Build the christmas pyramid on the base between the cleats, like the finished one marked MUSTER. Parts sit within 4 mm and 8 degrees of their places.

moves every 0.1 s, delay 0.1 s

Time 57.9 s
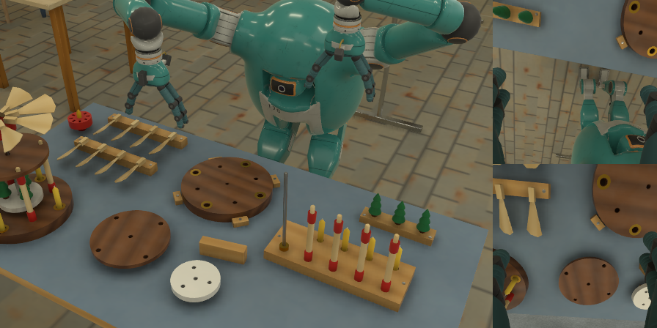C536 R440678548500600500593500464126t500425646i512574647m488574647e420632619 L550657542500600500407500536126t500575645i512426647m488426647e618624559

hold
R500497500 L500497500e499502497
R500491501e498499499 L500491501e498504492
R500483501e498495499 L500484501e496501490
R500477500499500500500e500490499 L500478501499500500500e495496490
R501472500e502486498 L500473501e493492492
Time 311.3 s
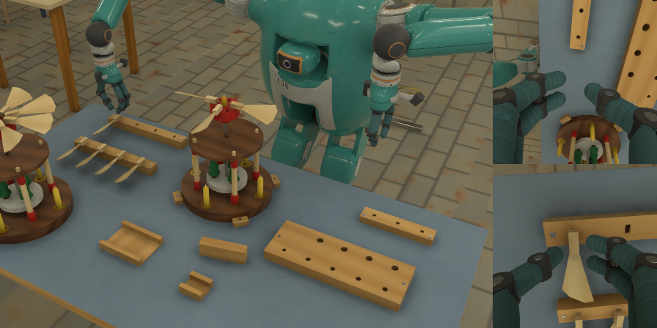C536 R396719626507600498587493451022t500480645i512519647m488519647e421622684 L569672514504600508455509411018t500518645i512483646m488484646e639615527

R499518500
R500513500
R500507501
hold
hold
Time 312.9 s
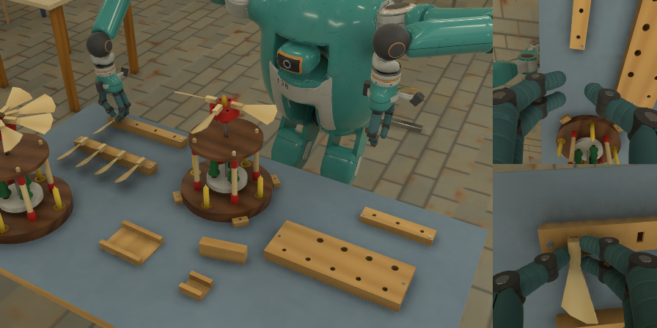C536 R396726626508600499587492451007t500487644i512512646m488512645e419626681 L569672514504600508455509411018t500518645i512483646m488484646e639615527

hold
R500500500m500488495
R500494500t500514494
R500482499
R505473495500506500500t500513494i500488495m500489495
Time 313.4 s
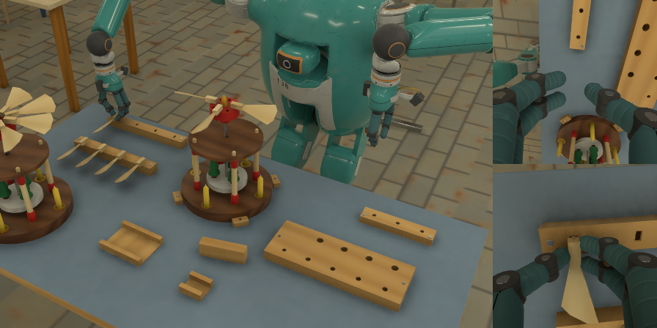C536 R396724626508600499587493451007t500488644i512511646m488512646e419625682 L569672514504600508455509411018t500518645i512483646m488484646e639615527

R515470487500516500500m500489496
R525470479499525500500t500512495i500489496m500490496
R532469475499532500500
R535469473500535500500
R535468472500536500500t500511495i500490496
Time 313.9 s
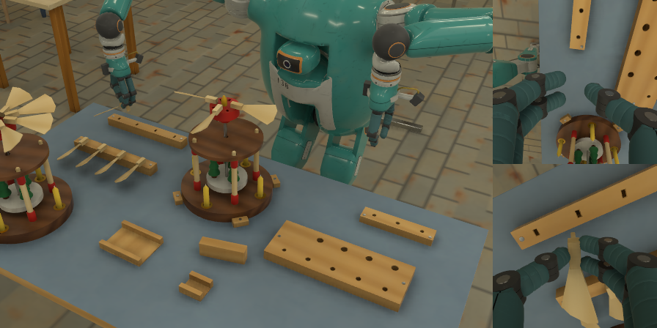C536 R407707616506600495560493420007t500487644i512511646m488512646e422620685 L569672514504600508455509411018t500518645i512483646m488484646e638615527

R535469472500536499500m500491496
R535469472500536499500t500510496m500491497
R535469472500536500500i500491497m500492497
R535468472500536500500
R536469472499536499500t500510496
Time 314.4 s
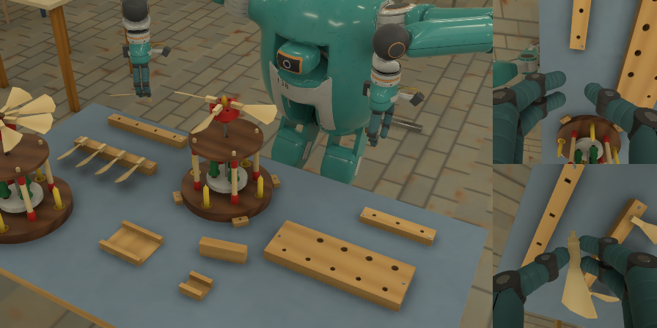C536 R427690600501600493496493400007t500487644i512511646m488512646e420620680 L569672514504600508455509411018t500518645i512483646m488484646e638615527

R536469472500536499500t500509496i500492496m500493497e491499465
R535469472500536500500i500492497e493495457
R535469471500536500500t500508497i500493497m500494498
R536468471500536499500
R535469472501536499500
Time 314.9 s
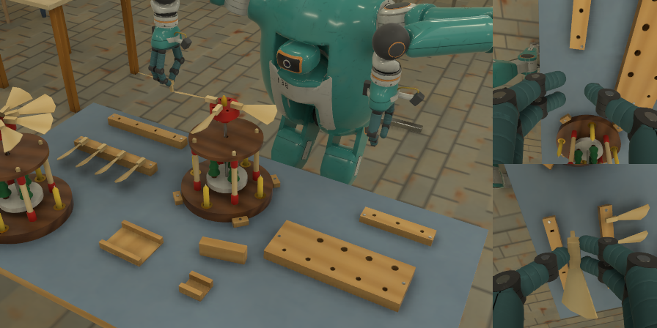C536 R446672585495600493435492425007t500487644i512511646m488512646e415619659 L569672514504600508455509411018t500518645i512483646m488484646e638615527

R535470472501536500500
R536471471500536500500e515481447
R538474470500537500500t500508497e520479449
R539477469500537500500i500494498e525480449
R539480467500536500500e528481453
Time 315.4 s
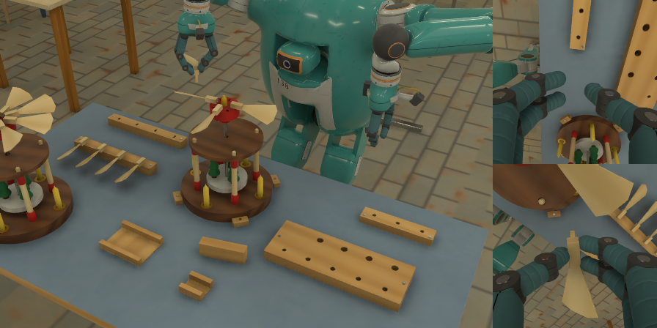C536 R466656569492600499402492483008t500487644i512511646m488512646e421611629 L569672514504600508455509411018t500518645i512483646m488484646e638615527

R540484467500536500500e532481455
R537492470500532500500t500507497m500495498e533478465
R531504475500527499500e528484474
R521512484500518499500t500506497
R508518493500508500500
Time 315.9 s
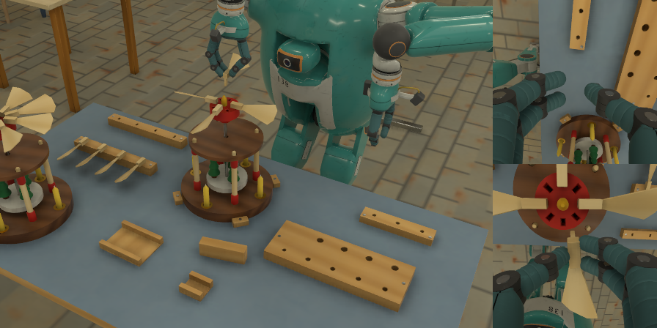C536 R486652553493600504409492540008t500487644i512511646m488512646e438600608 L569672514504600508455509411018t500518645i512483646m488484646e639614527

R501514498499502500500
Rt500509497i500492497m500493498
Rt500510496m500492497
Rt500511496i500491496
Rt500510496i500492497
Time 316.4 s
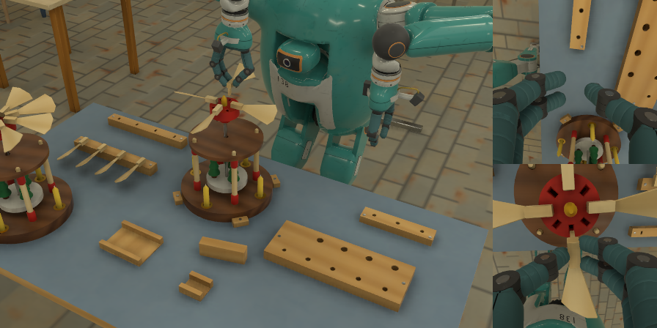C536 R487657552493600504410492544007t500487644i512511646m488511646e439602605 L569672514504600508455509411018t500518645i512483646m488484646e638614527

R499502498502501498500t500508497m500493497
R497506496505501495500i500493497
R497509496505501495500m500494498
R498508498t500507497
R500507500i500494498
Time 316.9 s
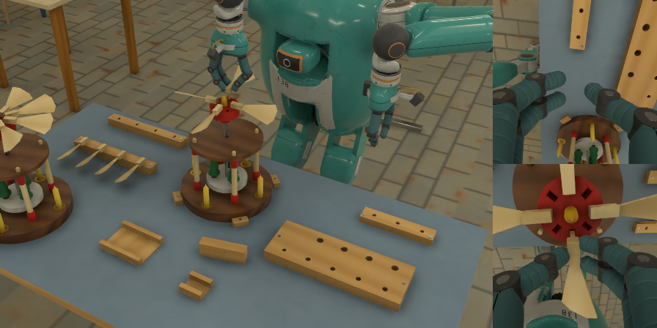C536 R486660551499600509411495545008t500487645i512511646m488512646e439605603 L569672514504600508455509411018t500518645i512483646m488484646e638614527

R500508501
R500510501m500495498
R500510500t500507498
R500508500
Ri500494498
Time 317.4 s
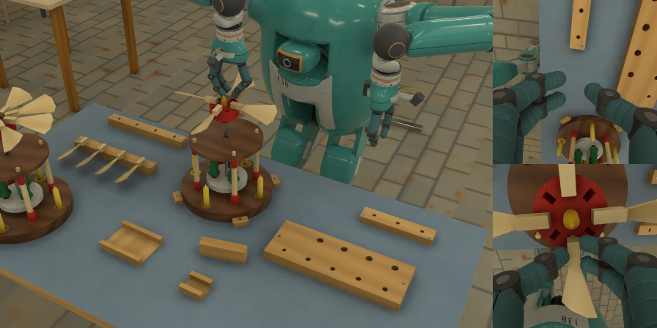C536 R486664551499600509411495545008t500487645i512511646m488512646e438607603 L569672514504600508455509411018t500518645i512483646m488484646e638614527

Rt500506498i500495498
Rt500505498m500496499
Rt500504498i500496498m500497499
Rt500502499i500498499m500498499
Rt500501500i500500501m500499500
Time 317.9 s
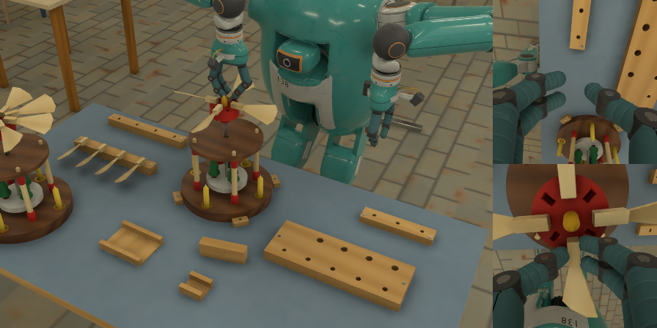C536 R486665551499600509411495545008t500486645i512511646m488512646e438607603 L569672514504600508455509411018t500518645i512483646m488484646e638614527

Rt500499500i500501500m500501500
Rt500497500i500503500m500503500
Rt500496500i500504500m500504500
hold
Ri500503500m500503500
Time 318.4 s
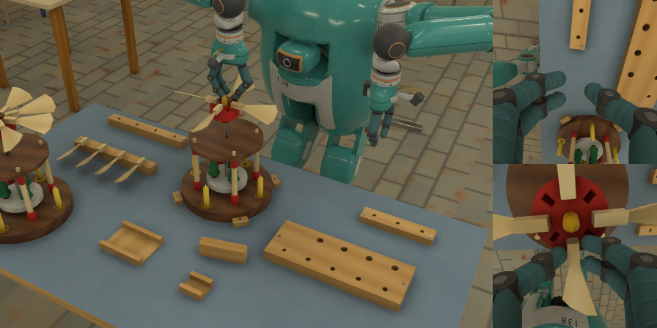C536 R486665551499600509411495545015t500483645i512515647m488515646e438607603 L569672514504600508455509411018t500518645i512483646m488484646e638614527

Ri500502500
R500493500t500499500
R499480499i500501500m500501500
R490472502500491500500t500498500i500502500m500502500
R473473507499476500500
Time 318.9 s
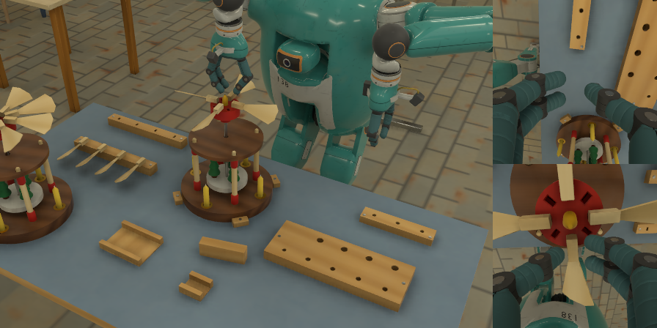C536 R485659551499600509410495543019t500481645i512517647m488517646e438606603 L569672514504600508455509411018t500518645i512483646m488484646e638614527

R458480511499464500500t500499500
R450488513499458500500e477503530
R449493514498456500500
R448497514498456501500
R450500514498455501500
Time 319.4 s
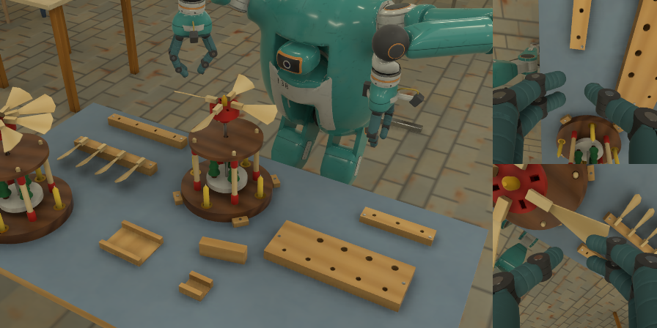C536 R461651558494600503404495473022t500480645i512519647m488519646e428607617 L569672514504600508455509411018t500518645i512483646m488484646e638615527

R452508513499455500500
R457516511499455499500
R464526509499454499500e487515528
R473535507499455500500
R479544506499455500500
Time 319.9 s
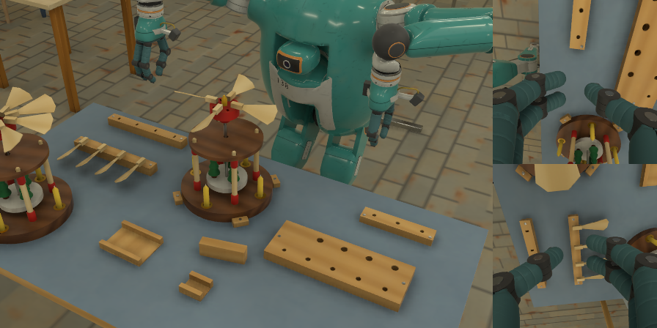C536 R437660564496600496457494410022t500480645i512519647m488519646e418615635 L569672514504600508455509411018t500518645i512483646m488484646e639615527

R483550505499455499500
R485551504500455499500
R486552503500455499500
R486552503500456499500
R486552504500456499500e497521503
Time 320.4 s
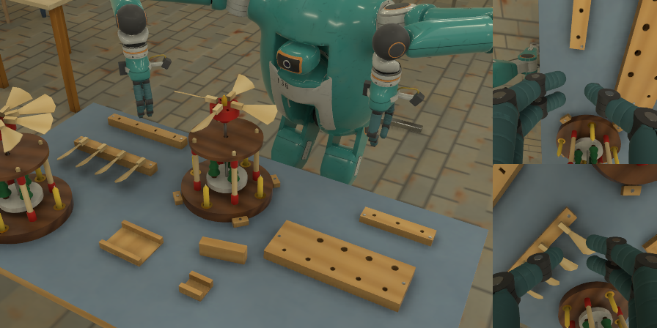C536 R429687566503600495539494408022t500480645i512519647m488519646e414628643 L569672514504600508455509411018t500518645i512483646m488484646e639615527

R486552504500457499500e498519500
R488547503500465499500e499519496
R492541502500476499500e500518495
R496532501500486500500
R499525500
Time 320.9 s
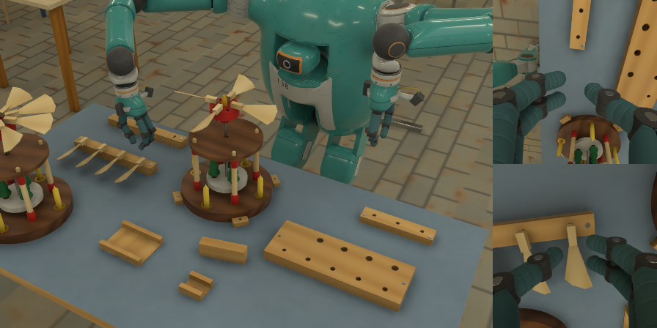C536 R423713568508600498585493448022t500480645i512519647m488519646e413639642 L569672514504600508455509411018t500518645i512483646m488484646e639615527

R500516500
R500507500
hold
hold
R500508500500499500500
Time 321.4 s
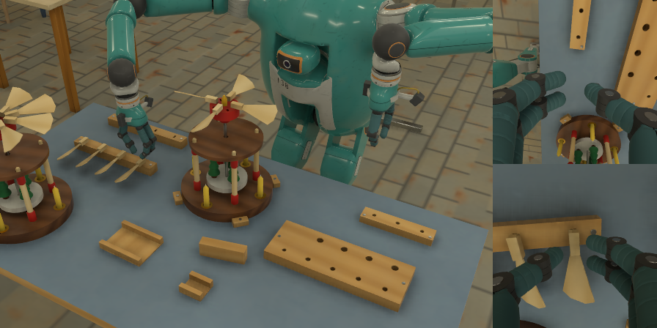C536 R423719568507600499587493451022t500480645i512519647m488519646e413643641 L569672514504600508455509411018t500518645i512483646m488484646e639615527

R500516499
R500517499
R500513500
R500507501
R500502500
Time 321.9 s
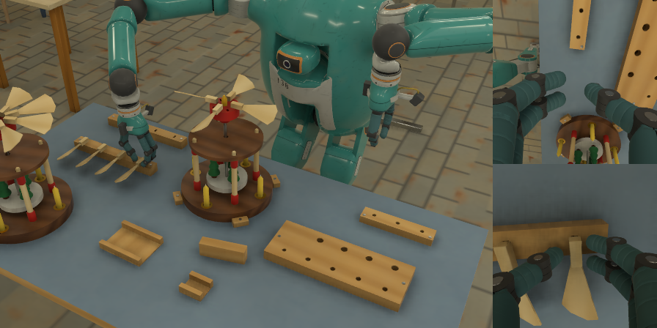C536 R423726567508600499587493451022t500480645i512519647m488519646e413646640 L569672514504600508455509411018t500518645i512483646m488484646e638615527

Rt500504500i500495500m500496500
Ri500494500m500495500
Rt500504500
Ri500499499m500499500
Rt500506498i500494498m500496499
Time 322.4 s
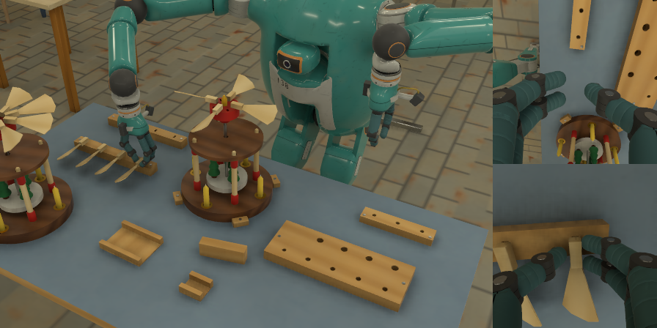C536 R423726567507600499587493451014t500484645i512514647m488515646e413646640 L569672514504600508455509411018t500518645i512483646m488484646e638615527

Rt500514494i500488495m500490496
Rt500520490i500483493m500484493
Rt500516492i500485494m500487494
Rt500515493m500487495
Rm500488495
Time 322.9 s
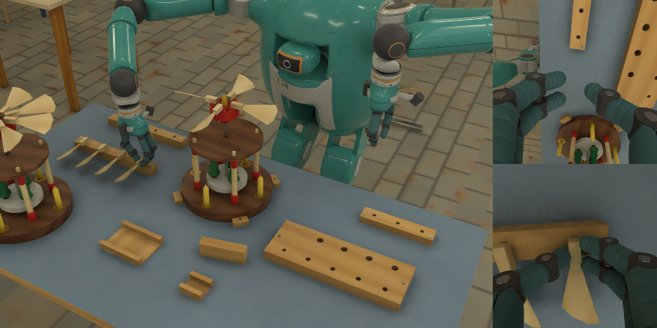C536 R423726567508600499587493451007t500488643i512512646m488512645e413646640 L569672514504600508455509411018t500518645i512483646m488484646e639615527

Ri500486494
Rt500514494m500489496
hold
R499498500t500513494i500487495
R499488500
R500475499500498500500t500512495i500488495m500490496
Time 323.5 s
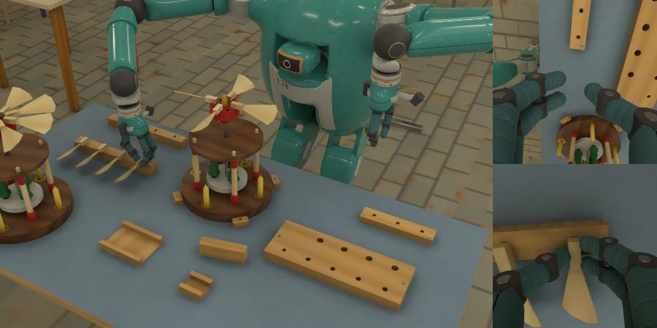C536 R423726567508600499587493451007t500488644i512512646m488512646e413646640 L569672514504600508455509411018t500518645i512483646m488484646e639615527

R502465495500492500500t500511495m500491496
R506460491500484499500i500489496m500491497
R508454488500476499500t500510496i500490496m500492497e502481489
R509450486500472500500e504479484
R510448485499471500500e505480482
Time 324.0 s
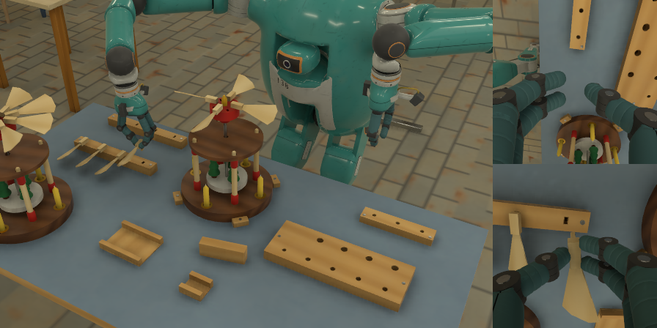C536 R425706564508600500596492472007t500488644i512512646m488512646e414638638 L569672514504600508455509411018t500518645i512483646m488484646e638615527

R510449485499471500500t500509496i500491496m500493497
R510450485500470500500
R510448485500470500500
R510448485500470499500
R511449485500470500500
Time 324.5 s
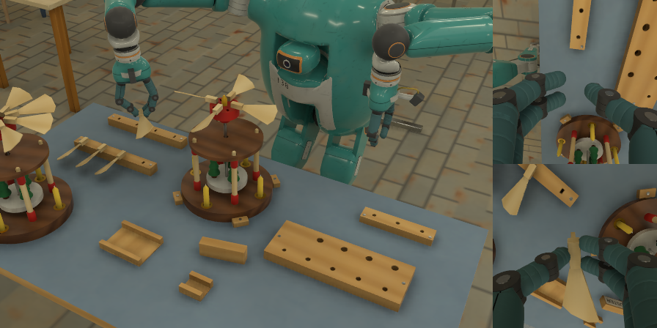C536 R430678556507600503596492528007t500487644i512511646m488512646e417628628 L569672514504600508455509411018t500518645i512483646m488484646e638615527

R516451486500468500500e515474478
R522454487500466500500e519463479
R533463489500465500500e520465482
R543473491499464499500e519472484
R550486495500466499500e516484484
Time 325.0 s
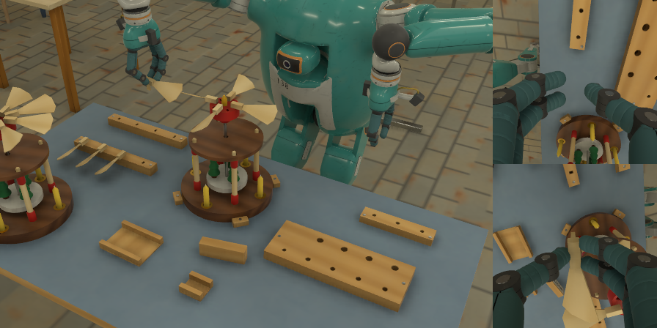C536 R441652549504600507561492579007t500487644i512511646m488512646e426613616 L569672514504600508455509411018t500518645i512483646m488484646e638615527

R553494497500469500500e514493483
R554499498500470500500e514497482
R555500499500470499500e516498480
R555500499500471499500e518497480
R553502499500472499500
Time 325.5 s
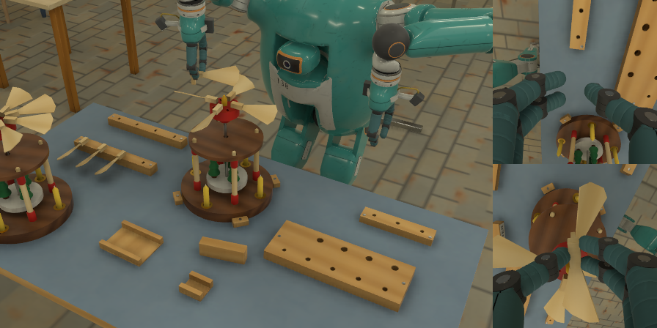C536 R470648547500600509504491600007t500487644i512511646m488512646e435608606 L569672514504600508455509411018t500518645i512483646m488484646e639615527

R543509499500477499500
R532516500500483499500
R517520500500491499500
R505518500
R500511500
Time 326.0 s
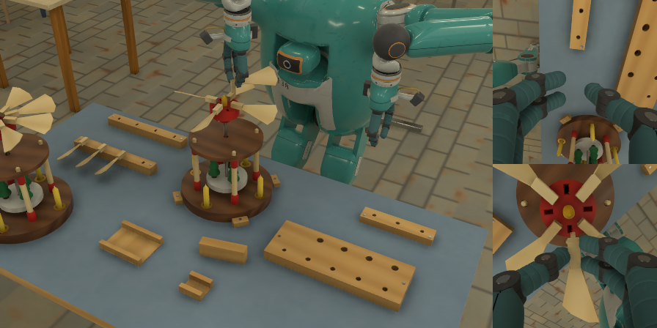C536 R490654547497600508467491594007t500487644i512511646m488512646e442610597 L569672514504600508455509411018t500518645i512483646m488484646e638615527

hold
R499500500500500500500
hold
hold
R500504500498501500500
R500508500496502500500
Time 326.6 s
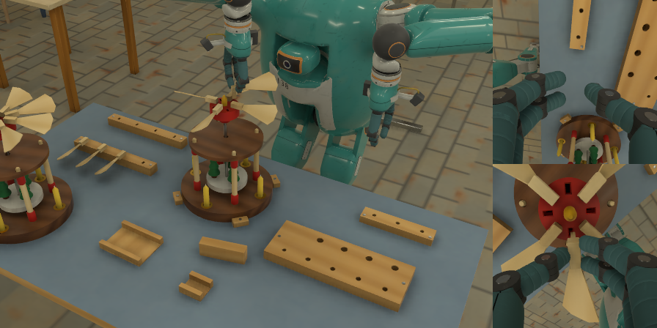C536 R490657547498600508467491594007t500487644i512511646m488512646e442612597 L569672514504600508455509411018t500518645i512483646m488484646e639615527

R500508500497502500500
R500507499
R500507500
R500507500e499500501
R500504500
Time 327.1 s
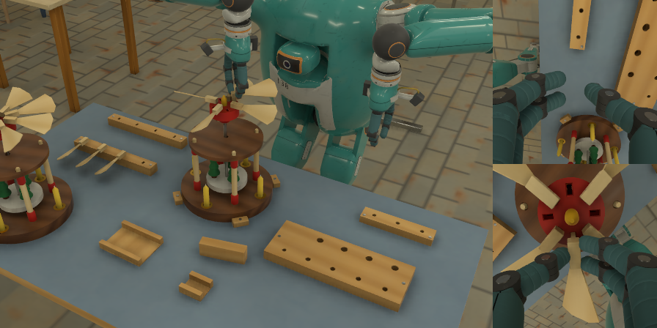C536 R490661547498600504469495595007t500487644i512511646m488512646e440614597 L569672514504600508455509411018t500518645i512483646m488484646e639615527

hold
hold
hold
Rt500508497i500492497m500494498
Rt500504499i500496499m500497499
Rt500499500i500501500m500501500
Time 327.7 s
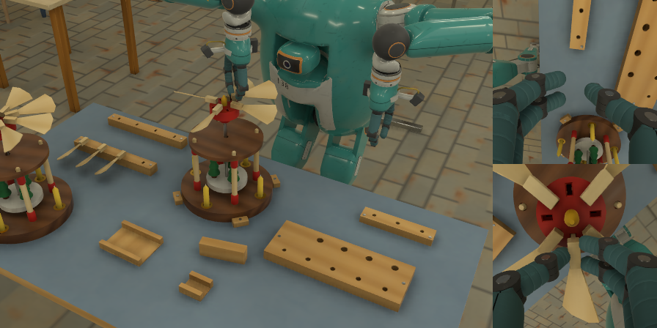C536 R490662547498600504469495595007t500487644i512511646m488512646e440613598 L569672514504600508455509411018t500518645i512483646m488484646e639615527

Rt500498500i500502500m500502500
Ri500502500m500502500
hold
Rt500499500
R501495498
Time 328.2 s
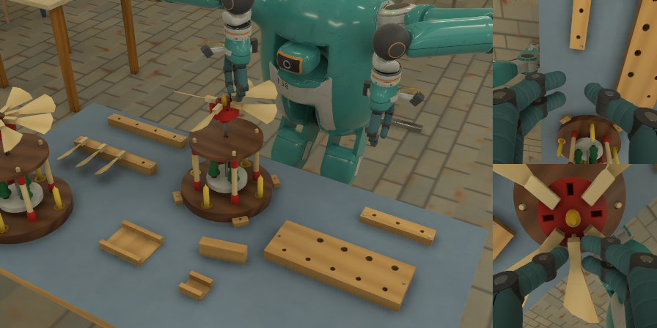C536 R490662547498600504469495595012t500485645i512514646m488514646e440613598 L569672514504600508455509411018t500518645i512483646m488484646e638615527

R502489495i500502500m500501500
R503492492t500499500m500502500
R503500490t500498500i500502500
R502507492i500502500
R501510497t500499501
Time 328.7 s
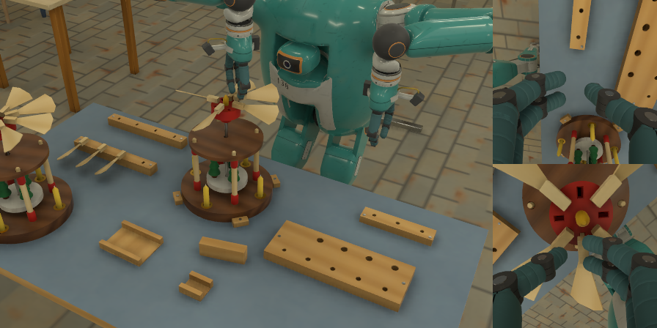C536 R491660544498600505469495595015t500484645i512515646m488516646e442612595 L569672514504600508455509411018t500518645i512483646m488484646e638615527

R500499500t500499501
R499481500t500497500i500503500m500503500
R487474505499508500500t500498500
R469480512500519500500t500498500i500502500e483487523
R456487517501526500500
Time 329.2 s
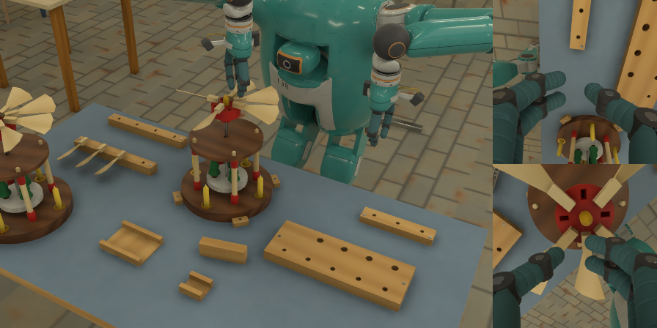C536 R489655543498600504474496596021t500481645i512518646m488518646e442611597 L569672514504600508455509411018t500518645i512483646m488484646e639615527

R452491519501529500500
R450495520501530500500
R451496519501530501500e477499536
R452501519501532501500e480500535
R452508519501533500500e481503536
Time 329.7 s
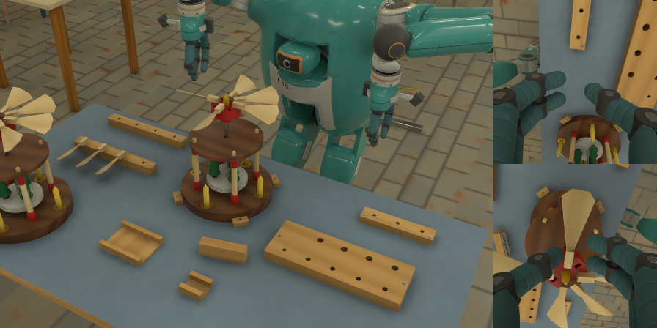C536 R464650554500600505527495596022t500480645i512519646m488519646e429609615 L569672514504600508455509411018t500518645i512483646m488484646e639615527

R455519517501533500500e483507533
R459528516501533501500
R465536514501532501500
R468540512500531500500
R470542512500530500500
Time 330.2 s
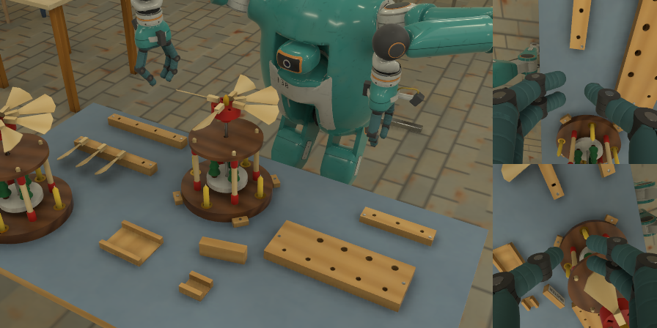C536 R440662563504600505579494561022t500480645i512519646m488519646e420613632 L569672514504600508455509411018t500518645i512483646m488484646e639615527

R470542512500530500500
R470542511500530500500e494511517
R470543512501530500500
R471542512500530500500
R471542512500529500500
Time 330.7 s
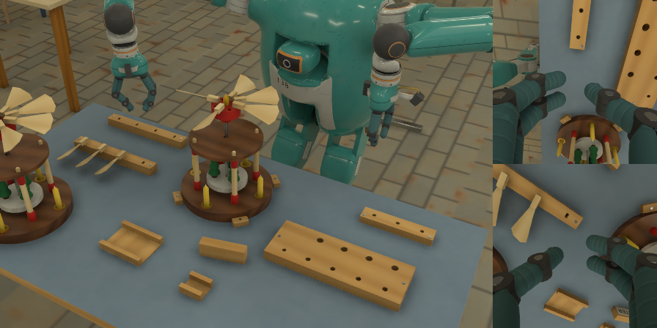C536 R424686569507600503599493508022t500480645i512519646m488519646e415621642 L569672514504600508455509411018t500518645i512483646m488484646e639615527

R471542511500529500500
R473541511500528500500
R479538509500522500500
R486535506500514501500e498511498
R493529503500508501500e499508496
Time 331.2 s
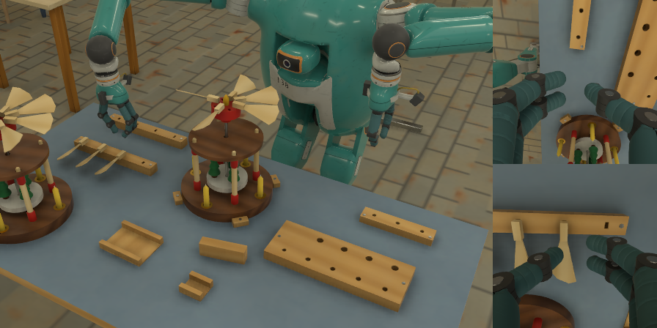C536 R409708575508600499590493457022t500480645i512519646m488519646e413630647 L569672514504600508455509411018t500518645i512483646m488484646e639615527

R497522501
R499511500
R501506500
hold
hold
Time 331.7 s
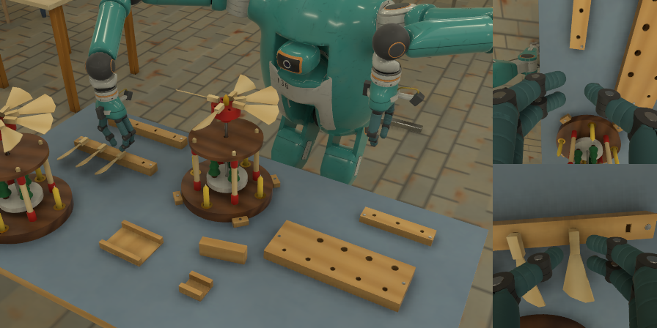C536 R407719576507600499587493451022t500480645i512519646m488519646e413633646 L569672514504600508455509411018t500518645i512483646m488484646e639615527

R500508500
R500517501500500499500
R500518501
R500514500
R500507500
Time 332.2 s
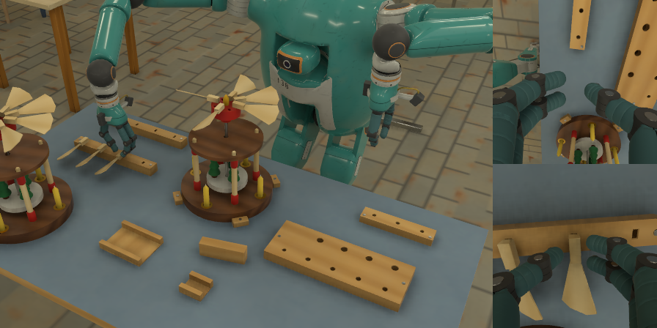C536 R408724576508600499587492451022t500480645i512519646m488519646e413636645 L569672514504600508455509411018t500518645i512483646m488484646e638615527

hold
Rt500503500i500496500m500497500
R500501500t500504500m500496500
Rt500504500i500496500
Rt500504500i500496500m500496500
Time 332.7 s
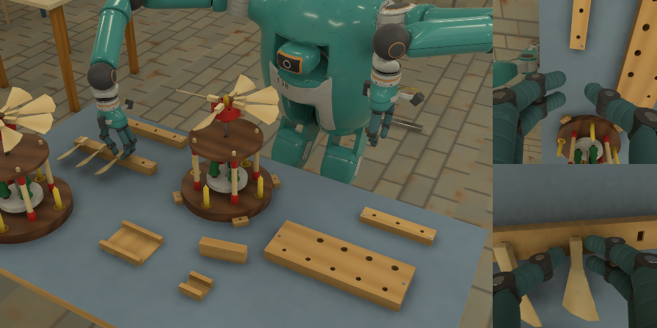C536 R407726576508600499587493451018t500482645i512517646m488517646e413637644 L569672514504600508455509411018t500518645i512483646m488484646e639615527

Rt500501500i500499500m500501500
Rt500506498i500495499m500496499
Rt500514494i500489496m500489496
Rt500521489i500483492m500483493
Rt500517491i500485493m500486494
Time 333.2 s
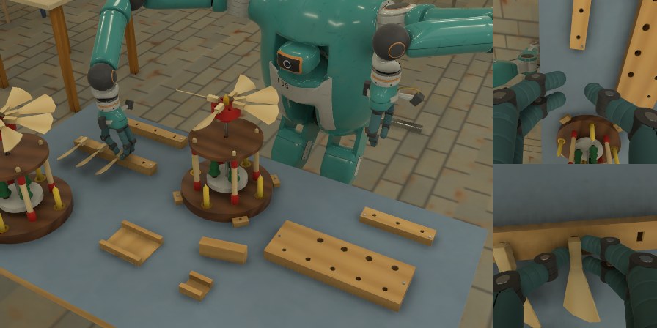C536 R408726576508600499587493451008t500488644i512513646m488513646e413637644 L569672514504600508455509411018t500518645i512483646m488484646e638615527

Rt500516493i500486494m500487495
Rt500515493
hold
Ri500487495m500488495
R500498500t500514494i500488495m500489496
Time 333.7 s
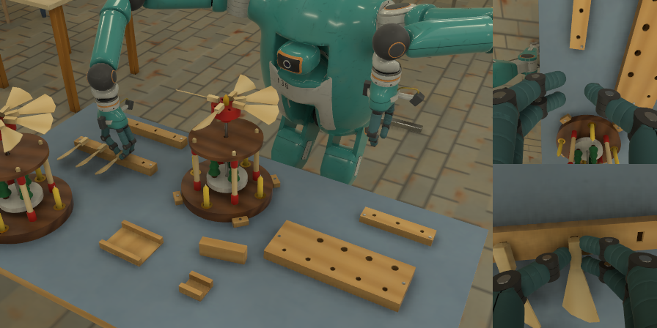C536 R408726576508600499587492451007t500489644i512512646m488512645e413637644 L569672514504600508455509411018t500518645i512483646m488484646e639615527

R500488500t500513494
R501477498
R507470493500503500500t500512495i500489496m500490496
R515467486500506500500e502484495
R522464480500508500500i500490496
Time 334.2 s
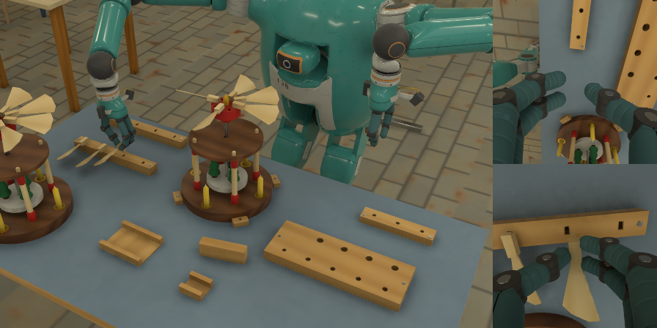C536 R410716574508600498585493448007t500488644i512512646m488512646e413634645 L569672514504600508455509411018t500518645i512483646m488484646e639615527

R526462476500509500500t500511495m500491496
R527462476500510500500m500491497
R527462476500510500500t500510496i500491497m500492497
R527462476500510500500
R527461475500510500500e509481478
